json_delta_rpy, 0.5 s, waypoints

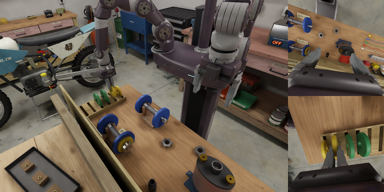R 339 -372 955, 2 15 -99, 100 -10 0, 12. L 352 250 1221, 0 0 -100, 0 100 0, 94. Base. Camera 785 401 1554, -54 -57 -62, -70 71 -5

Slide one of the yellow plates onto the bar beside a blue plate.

{"right": {"position": {"x": -13.3, "y": 42.4, "z": 56.6}, "rotation": {"roll": 2.0, "pitch": 2.3, "yaw": 21.3}, "grip": 0.00}, "left": {"position": {"x": 0.1, "y": 0.5, "z": -0.2}}, "base": {"forward": -0.2, "left": -0.1, "turn_left": 0.0}}
